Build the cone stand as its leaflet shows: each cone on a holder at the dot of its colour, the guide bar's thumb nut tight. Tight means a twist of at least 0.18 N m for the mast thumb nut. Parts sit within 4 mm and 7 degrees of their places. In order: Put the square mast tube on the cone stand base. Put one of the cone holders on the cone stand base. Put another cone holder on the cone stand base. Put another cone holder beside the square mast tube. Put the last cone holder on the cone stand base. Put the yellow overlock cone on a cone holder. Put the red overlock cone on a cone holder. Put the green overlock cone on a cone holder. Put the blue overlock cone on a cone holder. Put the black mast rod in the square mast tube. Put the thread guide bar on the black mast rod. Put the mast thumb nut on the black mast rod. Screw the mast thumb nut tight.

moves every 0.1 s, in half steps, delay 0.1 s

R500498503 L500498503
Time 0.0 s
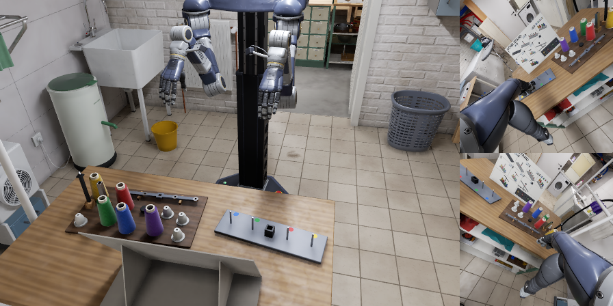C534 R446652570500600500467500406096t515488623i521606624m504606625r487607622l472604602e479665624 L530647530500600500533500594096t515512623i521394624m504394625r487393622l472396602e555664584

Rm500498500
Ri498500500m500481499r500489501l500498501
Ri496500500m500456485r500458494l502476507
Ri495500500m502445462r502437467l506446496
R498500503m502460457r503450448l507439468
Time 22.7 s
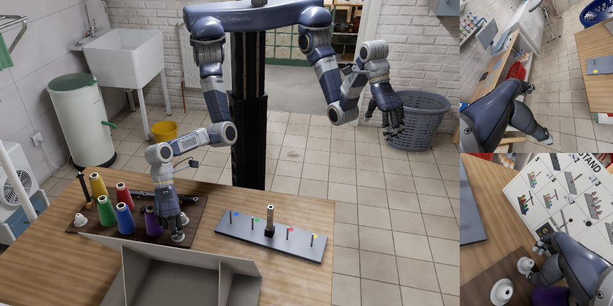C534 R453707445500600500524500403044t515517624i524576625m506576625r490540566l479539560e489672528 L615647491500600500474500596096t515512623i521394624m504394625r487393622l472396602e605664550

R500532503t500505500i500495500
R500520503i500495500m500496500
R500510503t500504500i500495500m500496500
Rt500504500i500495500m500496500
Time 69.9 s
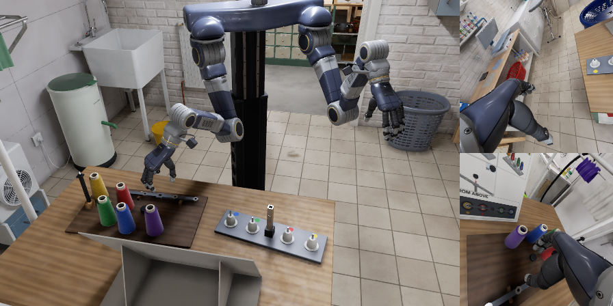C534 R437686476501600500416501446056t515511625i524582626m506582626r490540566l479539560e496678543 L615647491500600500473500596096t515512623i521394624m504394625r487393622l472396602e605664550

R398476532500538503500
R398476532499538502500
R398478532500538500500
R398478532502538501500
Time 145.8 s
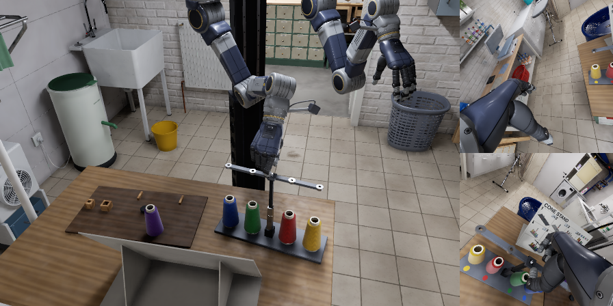C534 R527652445500600499462499407022t517521606i517572608m506543574r490541564l479538559e515635539 L615614491500600500474500596096t515512623i521394624m504394625r487393622l472396602e605631550

R499490502
Rr500499501
hold
hold
Rt500498504i500504506m499500505
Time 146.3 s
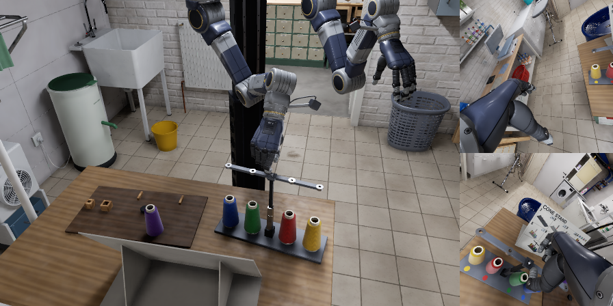C534 R527650445500600499462499407022t517521606i517572608m506543574r490540566l479539559e516634538 L615614491500600500474500596096t515512623i521394624m504394625r487393622l472396602e605631550

Rt501490513i501514514m499502521
Rt502478517i503525516m498523542
Rt500473512i506524510m500555544
Rt500478504i506517502m501553527
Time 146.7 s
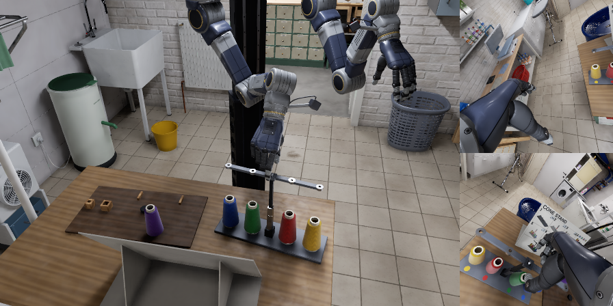C534 R527650445500600499462499407054t518505622i518594625m505554609r490540566l479539559e516634538 L615614491500600500473500596096t515512623i521394624m504394625r487393622l472396602e605631550

Rt497489500m502537508
Rt498495499i502503499m501517500
Rt498498499
R498496503t499505501i501496500m500496499
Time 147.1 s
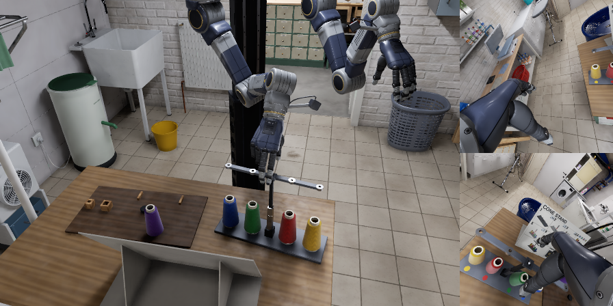C534 R527650445500600499462499407096t516488623i523604625m506604626r490540566l479539559e516634538 L615614491500600500474500596096t515512623i521394624m504394625r487393622l472396602e605631550

R496476502500502500500t499511501i500488500m500489499
R492454504t500516501i500490500m500489500
R469440509500504500500t500513500i500493499m500488500
R443440518500504500500t500511500i500491499m500488500
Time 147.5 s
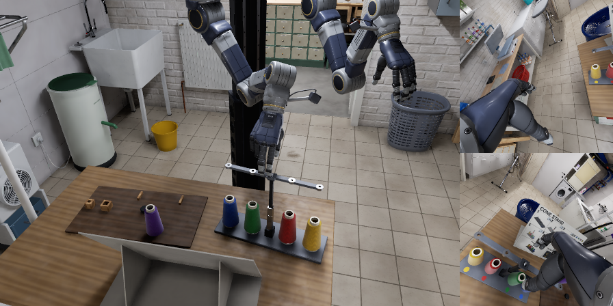C534 R526644446500600499461499408076t515502625i523592626m506594625r490540566l479539559e518633537 L615614491500600500474500596096t515512623i521394624m504394625r487393622l472396602e605631550

R419468523500506500500t500513500i500489500m500488500
R404502527500506500500t500511500i500489500m500488500
R400526526500506500500t500504500i500495500m500495500
R402538526500506500500t500502500i500495500m500495500
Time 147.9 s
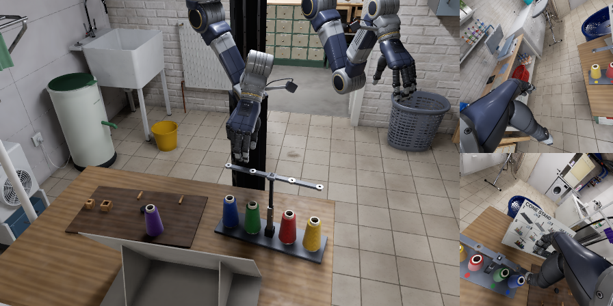C534 R508639451500600499457499410049t515516624i523580626m506579625r490540566l479539559e514635537 L615614491500600500474500596096t515512623i521394624m504394625r487393622l472396602e605631550

R405542525500506500500t500499500i500499500m500499500
R407542526500506500500t500505499i500497499m500497499r500500499l500501499
R407542526500506500500t500501500i500499500m500499500r500500501l500501500
R406542528500506500500t500505500i500497500m500497500r500500499
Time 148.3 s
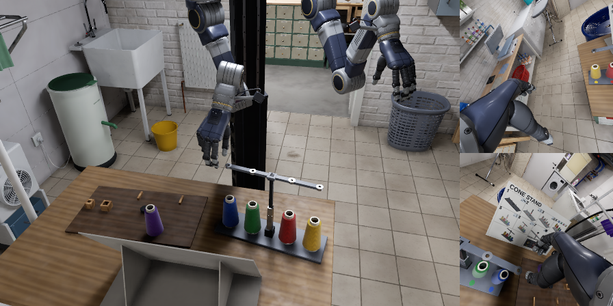C534 R488649456500600499453499412044t515518624i523577625m506576625r490540565l479539559e504642543 L615614491500600500474500596096t515512623i521394624m504394625r487393622l472396602e605631550

R406542528500506500500t500499500i500501500m500501500r500500501l500500501
R407542526502506501500i500499500m500501500
R407542526502506501500t500499500e475512524
R408542527500506500500e478510524
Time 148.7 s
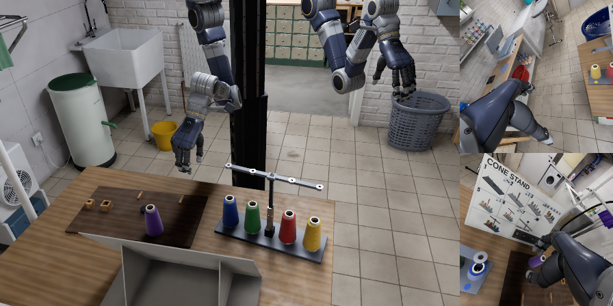C534 R467658462500600500449500414043t515518624i523576625m506576625r490540566l478539559e496647549 L615614491500600500474500596096t515512623i521394624m504394625r487393622l472396602e605631550

R408542527
R407542526500506500500
R407542526499506502500
R410546526499506502500
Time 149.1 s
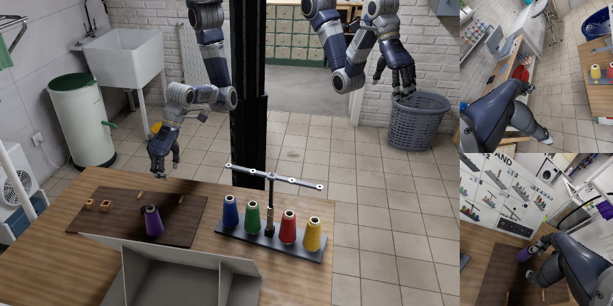C534 R447668467500600500446500416043t515518624i523575625m506576625r490540566l478539560e491649554 L615614491500600500474500596096t515512623i521394624m504394625r487393622l472396602e605631550

R412552525500506500500
R418558524500506500500
R428566522499506502500
R437578519499506502500
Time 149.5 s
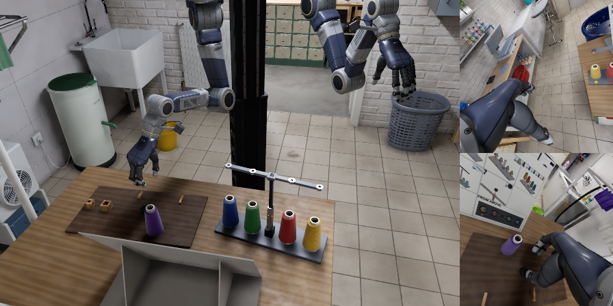C534 R428680473500600500442500418043t515518624i523575625m506576625r490540566l478539560e488649554 L615614491500600500474500596096t515512623i521394624m504394625r487393622l472396602e605631550

R455588514500506500500
R476592510
R491578506499502502500
R498558503
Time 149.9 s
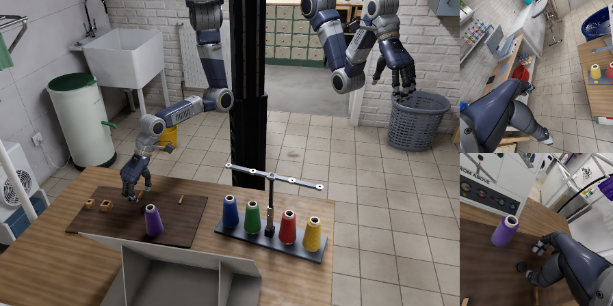C534 R420699475501600500440501420043t515518624i523575625m506576625r490540566l478539560e486649554 L615614491500600500474500596096t515512623i521394624m504394625r487393622l472396602e605631550

R500530503
R502508501
hold
hold
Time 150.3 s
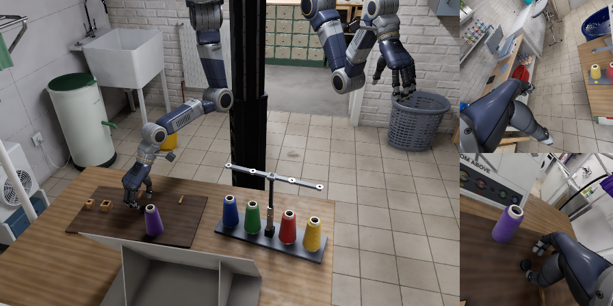C534 R420705475500600500440500420043t515518624i523575625m506576625r490540566l478539560e486649555 L615614491500600500474500596096t515512623i521394624m504394625r487393622l472396602e605631550

hold
hold
R502498501
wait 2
R500498503
hold
R500500503
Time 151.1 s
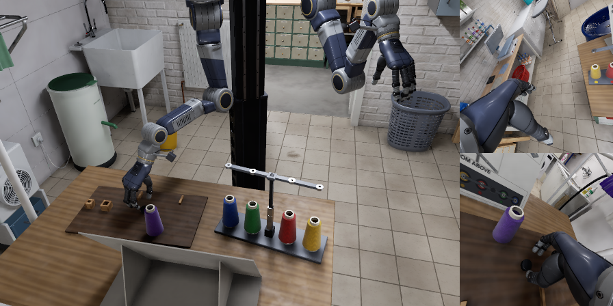C534 R420705475500600500440500420043t515518624i523575625m506576625r490540566l478539560e486649555 L615614491500600500473500596096t515512623i521394624m504394625r487393622l472396602e605631550

R500512503
R500524503
R500530503
R500532503t500504500i500496500m500496500
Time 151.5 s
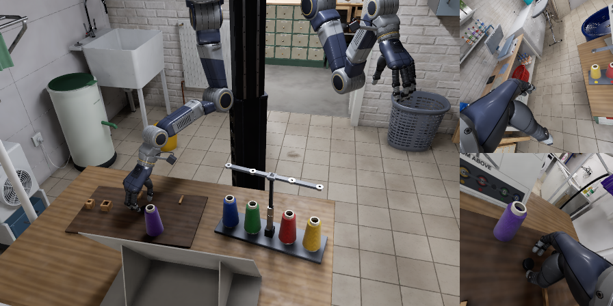C534 R420708475500600500440500420043t515518624i523575625m506576625r490540566l478539560e486649555 L615614491500600500474500596096t515512623i521394624m504394625r487393622l472396602e605631550

R500526503t500505500i500495500
R500518503i500495500m500495500
Rt500504500i500495500m500495500
R499502502t500504500i500495500m500496500
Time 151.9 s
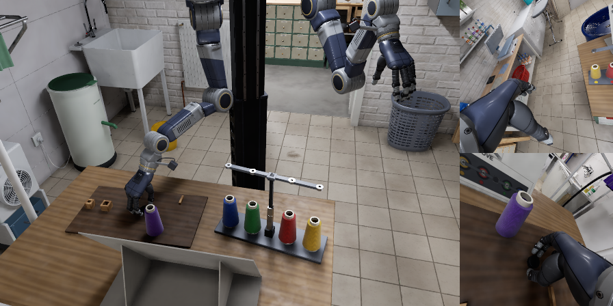C534 R420714475500600500440500420033t515523624i523570625m506571625r490540566l478539560e486649555 L615614491500600500474500596096t515512623i521394624m504394625r487393622l472396602e605631550

Ri500495500m500495500
Rt500504500i500495500m500495500
R500498503t500501500i500498500
Rt500499500i500501500m500495500
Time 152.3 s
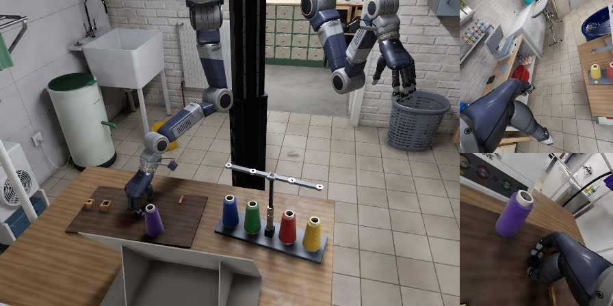C534 R420714475500600500440500420025t515526625i524565626m506565625r490540566l478539560e486649554 L615614491500600500473500596096t515512623i521394624m504394625r487393622l472396602e605631550

Rt500505499i500498499m500499499r500500499
Rt500510498i500495499m500498499r500500497l500500498
R500496503t500508498i500497499m500500499l501500497
R500474503i499497499m500498499r500500497
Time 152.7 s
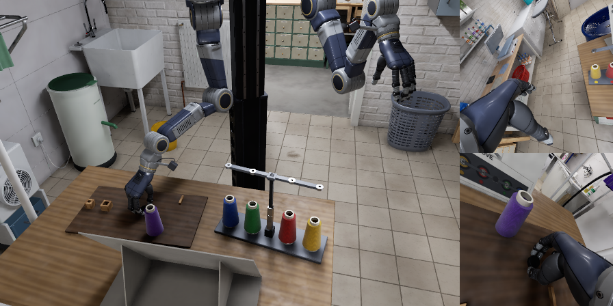C534 R420714475500600500440500420023t515527624i524565625m506565625r490540564l478539558e486649554 L615614491500600500473500596096t515512623i521394624m504394625r487393622l472396602e605631550

R502452501500498500500t501507499i499496499m500497499r500500497l501501497
R508438499500486500500t501507499m500496499r500500497
R516434499500474500500r500500497l500500498
R525436496500466500500t501509498i499495499m500495499r500501497l500500498
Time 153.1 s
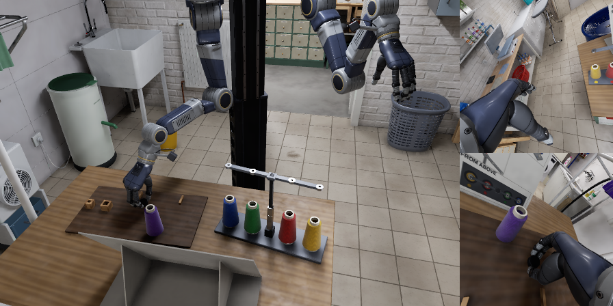C534 R422703475500600500445500416023t515527624i524565625m506565625r490540561l479540555e485650556 L615614491500600500474500596096t515512623i521394624m504394625r487393622l472396602e605631550

R533440492501464498500t501510497i499494498m500495498l500500498
R541446491501462498500t501511497r500501498l500501498
R547450490500462500500m500495498r500501498l500501498e505498489
R553454489500464500500t501512497
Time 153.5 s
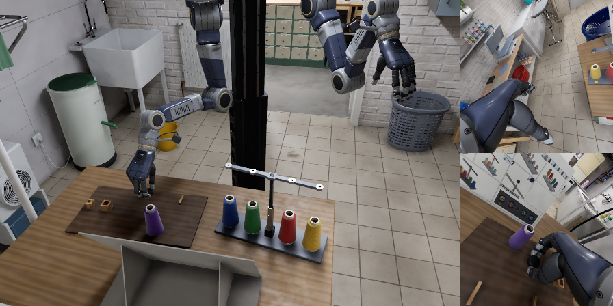C534 R429691473500600500470500405023t515527624i524564625m506564625r490541558l478541552e485650556 L615614491500600500473500596096t515512623i521394624m504394625r487393622l472396602e605631550

R554456487500464500500l500501499
R554458487500464500500r500501499
R554458487500464497500
R555460488501464498500
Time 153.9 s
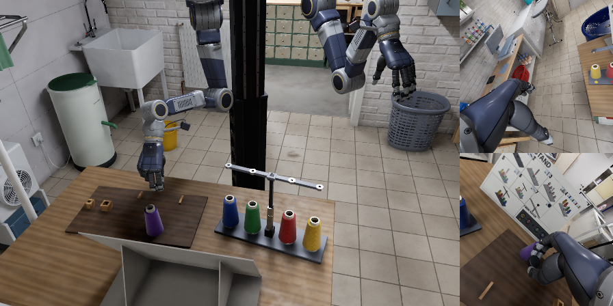C534 R441682469499600500497500400023t515527624i524564625m506564625r490542556l478542551e486649554 L615614491500600500473500596096t515512623i521394624m504394625r487393622l472396602e605631550

R555460488500462500500
R554458487500462500500
R554458487501464498500
R554458487501464498500
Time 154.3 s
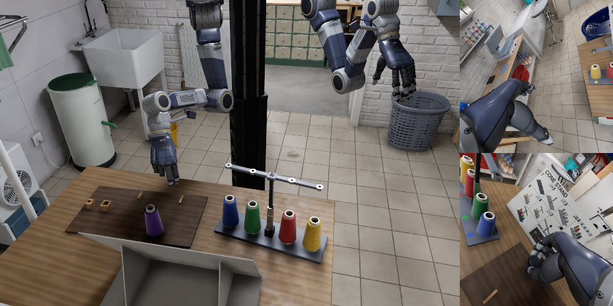C534 R453673466499600500526500403023t515527624i524564625m506564625r490542556l478542551e486648549 L615614491500600500473500596096t515512623i521394624m504394625r487393622l472396602e605631550

R553458489498464499500
R553458489498464499500
R555458488501464498500
R555460488501464498500
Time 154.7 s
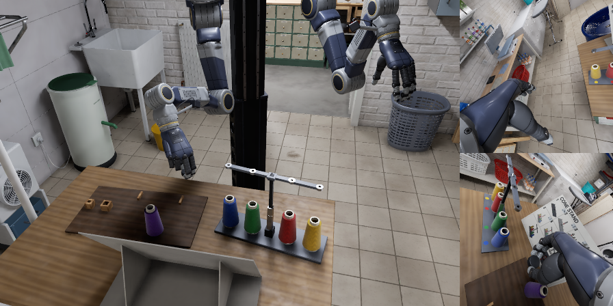C534 R465664463500600500551500414023t515527624i524564625m506564625r490542556l478542551e487646542 L615614491500600500473500596096t515512623i521394624m504394625r487393622l472396602e605631550

R554460487500464500500
R554458487500464500500
R554458487500464500500
R555458488500464500500e513472455
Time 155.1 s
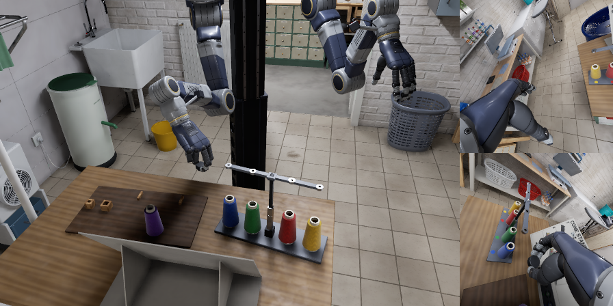C534 R477655459500600500572500431023t515527624i524564625m506564625r490542556l478542551e488642533 L615614491500600500473500596096t515512623i521394624m504394625r487393622l472396602e605631550

R555458488501464498500
R554458490501462498500
R553460489500462500500
R554458487498464499500
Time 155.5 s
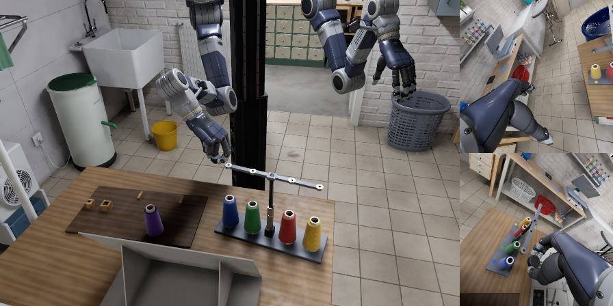C534 R489646456500600500589501454023t515527624i524564625m506564625r490542556l478542551e490636524 L615614491500600500473500596096t515512623i521394624m504394625r487393622l472396602e605631550

R554456487498464499500e488472462
R554458487500464500500e463476463
R553460489501464498500e455472463
R553460489501464498500e465462460
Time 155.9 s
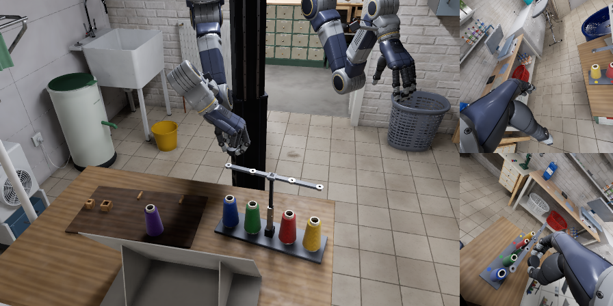C534 R501637453499600500598501481023t515527624i524564625m506564625r490542556l478542551e487630516 L615614491500600500474500596096t515512623i521394624m504394625r487393622l472396602e605631550

R553460489498464499500e478456459
R555462488498464499500e493452458
R558464488501464498500e507446460
R563472489501464498500
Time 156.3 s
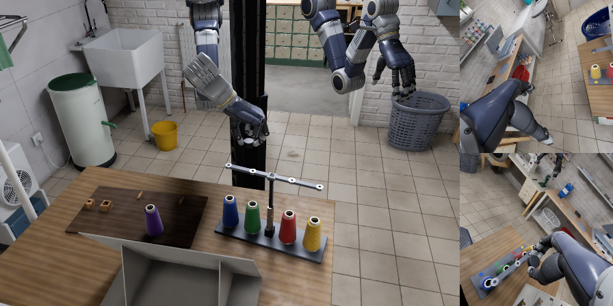C534 R513629449499600500600501508023t515527624i524564625m506564625r490542556l478542551e482621507 L615614491500600500473500596096t515512623i521394624m504394625r487393622l472396602e605631550

R562484486498464499500
R555512488498464499500
R540538492498466499500
R522562496498476499500
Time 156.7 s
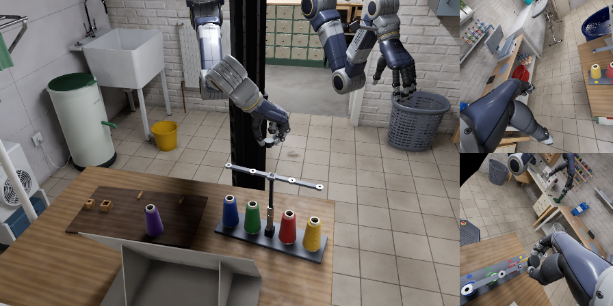C534 R526629446499600500594500535023t515527624i524564625m506564625r490542556l478542551e487610500 L615614491500600500473500596096t515512623i521394624m504394625r487393622l472396602e605631550

R507576500498486499500
R500572503
R498558503500498500500
R498532503
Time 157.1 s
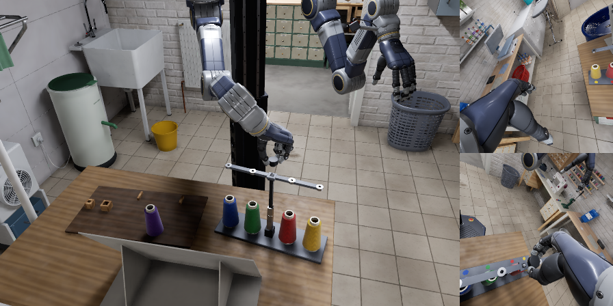C534 R528644445500600500590500544023t515527624i524564625m506564625r490542556l478542551e488611501 L615614491500600500474500596096t515512623i521394624m504394625r487393622l472396602e605631550

hold
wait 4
R499498504
hold
R499498504
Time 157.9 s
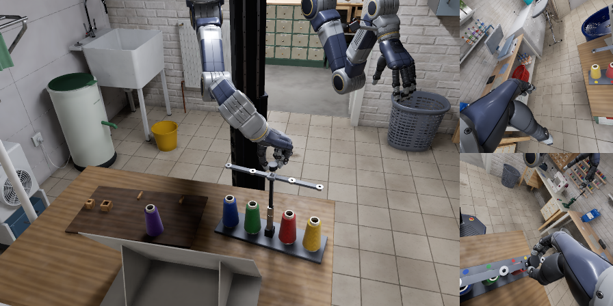C534 R527647445500600500590500544023t515527624i524564625m506564625r490542556l478542551e488612502 L615614491500600500473500596096t515512623i521394624m504394625r487393622l472396602e605631550

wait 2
R498500503t502511498m500495498r499501499
R495504504
R495508504
R498508503
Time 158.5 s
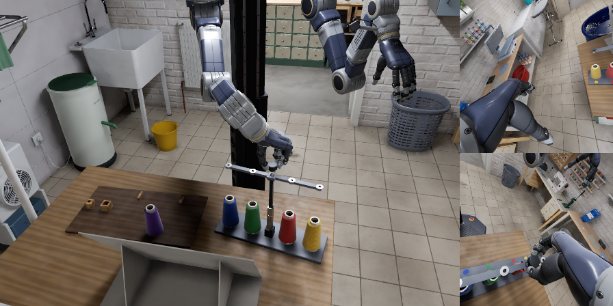C534 R527648445500600500590500544023t516527624i524564625m506564625r490543556l478542551e488613502 L615614491500600500474500596096t515512623i521394624m504394625r487393622l472396602e605631550

R499508504
R499508504
R500506503
R500506503
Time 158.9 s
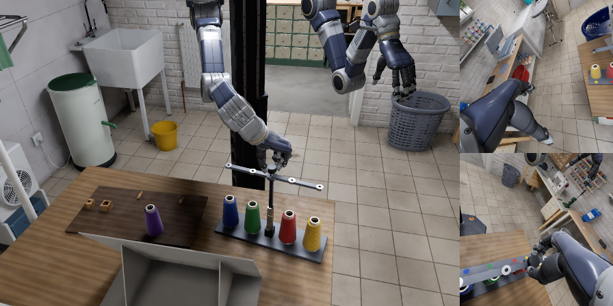C534 R527650445500600500590500544023t516527625i524564625m506564625r490543556l478542551e488614502 L615614491500600500474500596096t515512623i521394624m504394625r487393622l472396602e605631550

R499504504
hold
hold
hold
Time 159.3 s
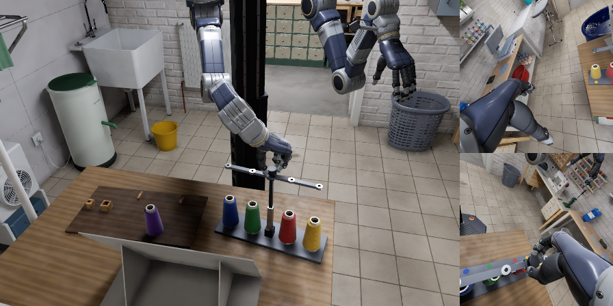C534 R527651446500600500590500544023t516527625i524564625m506564625r490543556l478542551e488614503 L615614491500600500473500596096t515512623i521394624m504394625r487393622l472396602e605631550

R499498502498540499500
R499498502498582499500
R498498503500600500500t500512497i500495499
R500498503500604500500
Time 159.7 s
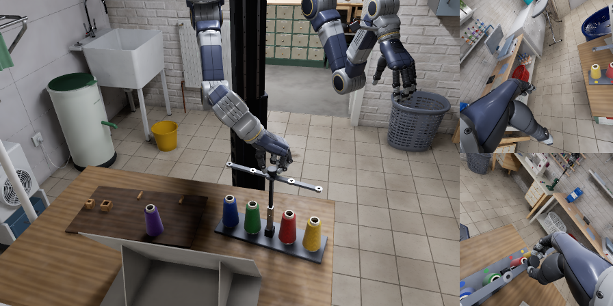C534 R527651445500600500600500507023t516527625i524564625m506564625r490543556l478542551e486623508 L615614491500600500474500596096t515512623i521394624m504394625r487393622l472396602e605631550

R500498503500606500500
R500498503500606500500
R502498501500606500500
R502500501498608499500
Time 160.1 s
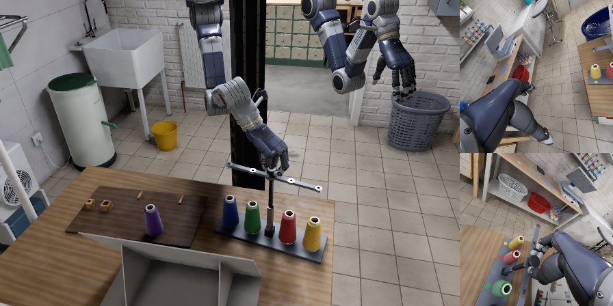C534 R527651445500600500574500433023t515527624i524564625m506565625r490543556l478542551e488636523 L615614491500600500473500596096t515512623i521394624m504394625r487393622l472396602e605631550

R502500501500608500500
R499498502500606500500t503511497m499494498
R499500502499606502500
R499500502500608503500
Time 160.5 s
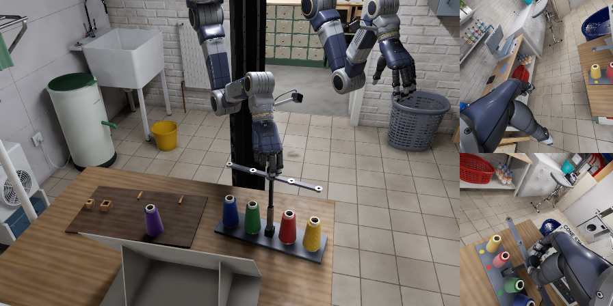C534 R527651445501600500503500400022t515527624i524564625m506565625r490543556l478542551e494640531 L615614491500600500474500596096t515512623i521394624m504394625r487393622l472396602e605631550

R500500503502608501500
R499500502502608501500
R499498502502608501500
R499498504502604501500t502510498m500495498
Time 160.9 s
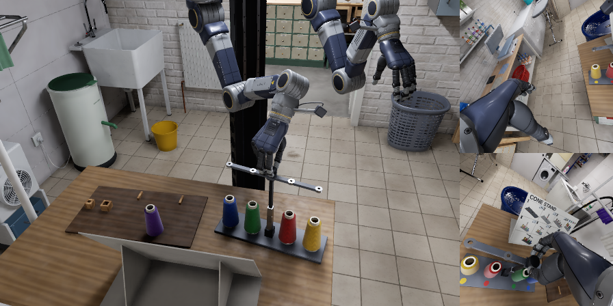C534 R527651445500600499430500429022t516527624i524564625m506564625r490543556l478542551e505634527 L615614491500600500473500596096t515512623i521394624m504394625r487393622l472396602e605631550

R499498504502570501500t501504499i499498499m500498499
Rt500499500i500501500m500501500
Rt500498500i500502500m500502500
R495498504500498500500t500497500i500503500m500503500
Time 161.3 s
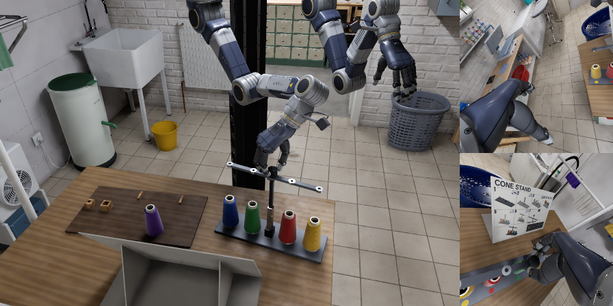C534 R527651445500600500407500462025t515526624i524565625m506566625r490543556l478542551e514624520 L615614491500600500474500596096t515512623i521394624m504394625r487393622l472396602e605631550

R496500502500464500500t500496500i500504500m500504500
R499500502500422500500i500506500m500505500r500498504l501498502
R498500503500400500500r500499504l500499503
R498498503500394500500r500498507l501498506
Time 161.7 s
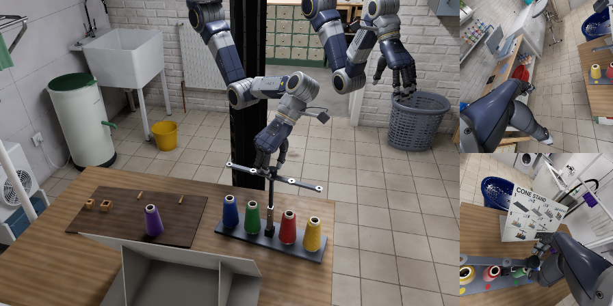C534 R527651445500600500428500431034t515522624i524571625m506571625r490542558l478541552e509630524 L615614491500600500474500596096t515512623i521394624m504394625r487393622l472396602e605631550

R499498502500394500500
R499498502500394500500i499500500r500500503l500500502
R499498502498392499500r500500502l500500502
R499498502498392499500r500500502
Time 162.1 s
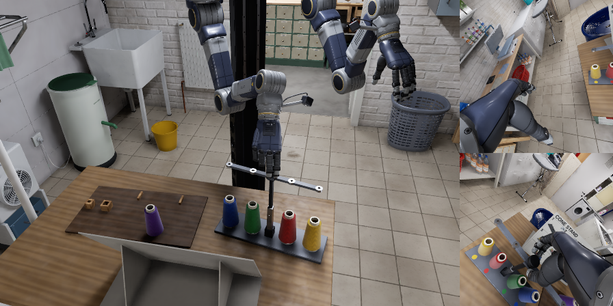C534 R527651445499600500500500400036t515521624i524572625m506572625r490541563l478540557e497639531 L615614491500600500474500596096t515512623i521394624m504394625r487393622l472396602e605631550

R499500502500394500500
R499500502501394498500r500500502l501500501
R499498502501394498500m501501500
R499498502501392498500
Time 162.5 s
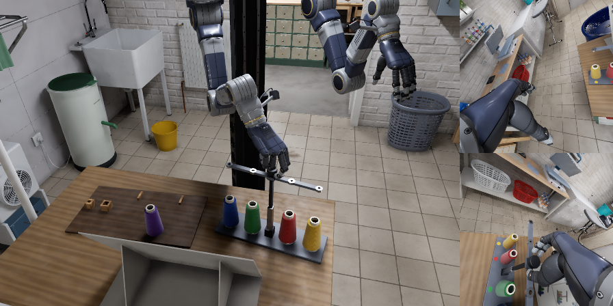C534 R527651445499600500572501430036t515521624i523572625m506572625r490541566l479539559e490639527 L615614491500600500473500596096t515512623i521394624m504394625r487393622l472396602e605631550

R499498502501392498500
R499498502501394498500t500503500i500498500m500498500
R499496504501396498500i500499500m500499500
R499496504501400498500t500501500m500499500
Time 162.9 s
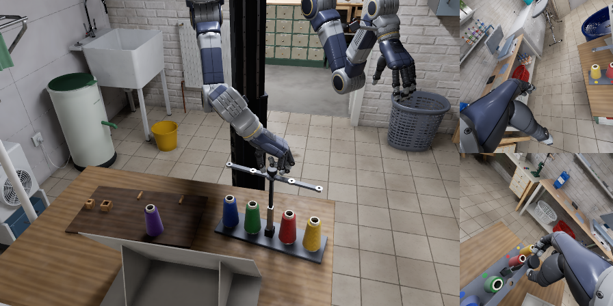C534 R527651445499600499600501503034t515523624i523571625m507572625r490541566l479539559e486628513 L615614491500600500473500596096t515512623i521394624m504394625r487393622l472396602e605631550

R499496504501428498500t500504500i500496500m500495500
Rt500504500
Rt500504500i500496500m500495500
Rt500504500i500496500m500495500
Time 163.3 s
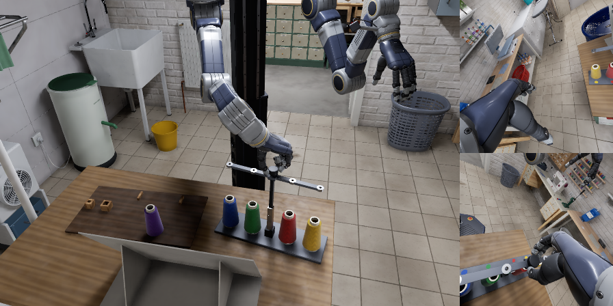C534 R528651445501600500590499544026t515526624i523568625m507567625r490541566l479539559e487614502 L615614491500600500474500596096t515512623i521394624m504394625r487393622l472396602e605631550

Rt500499500i500496500m500498500
Rt500501500i501500500
R499500502t500507498i500499499m500498499r500500499
Rt501512497i499498499m499497498r500500497l500500498
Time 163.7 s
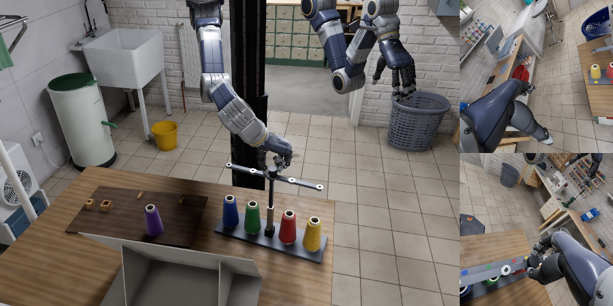C534 R527651445501600500590499543025t515525625i524566625m507565625r490541566l479539559e487614503 L615614491500600500474500596096t515512623i521394624m504394625r487393622l472396602e605631550

Rt501513497i499495499m499495498
R498500503r500500497l501500497
Rm500494498r500500497
Rt500510497l501501498
